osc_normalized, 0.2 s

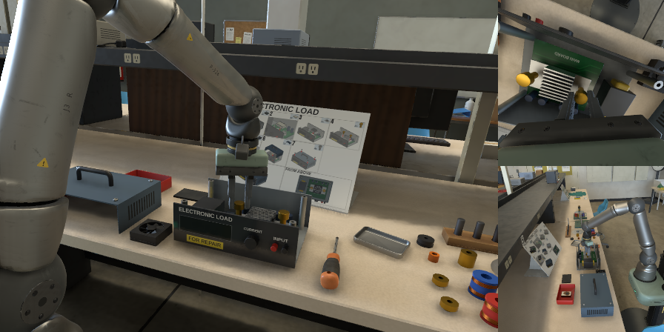R 456 -148 82, 0 0 -100, -40 92 0, 24. Base. Camera -194 -362 388, 91 28 -30, 31 -95 6

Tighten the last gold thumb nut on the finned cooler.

[0.002, 0.006, -0.001, 0.000, 0.000, -0.366, 1.00, 0.000, 0.000, 0.000]
